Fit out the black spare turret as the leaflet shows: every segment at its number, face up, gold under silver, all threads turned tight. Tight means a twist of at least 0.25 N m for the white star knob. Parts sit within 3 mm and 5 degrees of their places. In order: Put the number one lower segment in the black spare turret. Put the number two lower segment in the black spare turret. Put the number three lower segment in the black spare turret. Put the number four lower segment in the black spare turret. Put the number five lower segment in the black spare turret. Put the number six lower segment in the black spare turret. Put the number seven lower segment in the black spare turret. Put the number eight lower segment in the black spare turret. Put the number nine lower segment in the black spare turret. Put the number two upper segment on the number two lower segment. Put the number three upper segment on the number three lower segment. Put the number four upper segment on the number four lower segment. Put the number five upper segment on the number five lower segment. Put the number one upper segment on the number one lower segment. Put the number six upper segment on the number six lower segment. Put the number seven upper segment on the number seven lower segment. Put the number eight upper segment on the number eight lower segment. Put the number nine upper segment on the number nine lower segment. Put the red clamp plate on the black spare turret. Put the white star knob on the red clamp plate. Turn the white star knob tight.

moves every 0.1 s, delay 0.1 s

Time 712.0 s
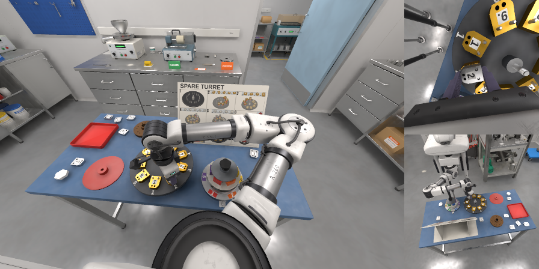C546 R470622312500600500442500582046e561566316 E508546

hold
R500500500500500500512
hold
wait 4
R500497500
R500490500
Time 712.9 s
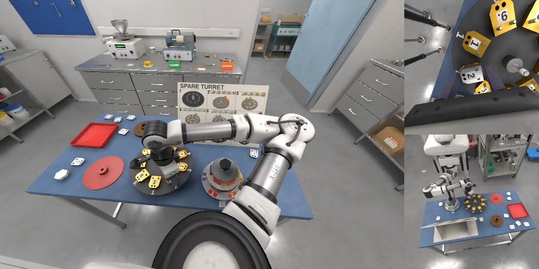C546 R470622312500600500442500582058e561566316 E508546

R502485501499502500500
R507486503499505500500
R516490508500512500492
R527495515500520501500
R537499523499529501500
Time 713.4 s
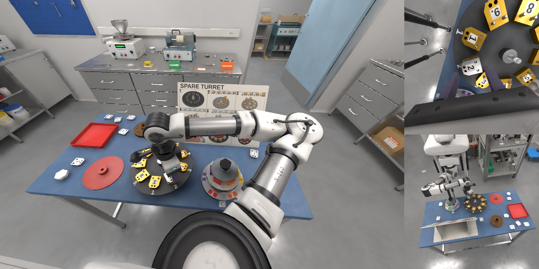C546 R475616315500600499453500588058e567564310 E508546

R544500532499537502500
R548500539500541502500
R549500543501543501500
R549500545501544501500
R550500545501544502500
